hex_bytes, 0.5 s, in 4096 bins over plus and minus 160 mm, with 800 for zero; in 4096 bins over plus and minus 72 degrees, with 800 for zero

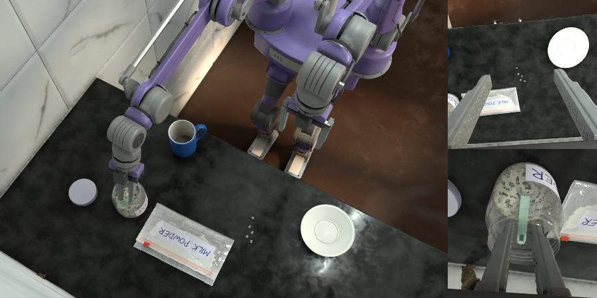R -247 1270 450, -13 93 -34, 93 0 -37, 21. L 187 991 504, 0 100 0, 87 0 -49, 80. Camera 1346, 1 90 43, 100 -1 0

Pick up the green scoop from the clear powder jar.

7FF7FB8D4800800800BD6800800800800800800000
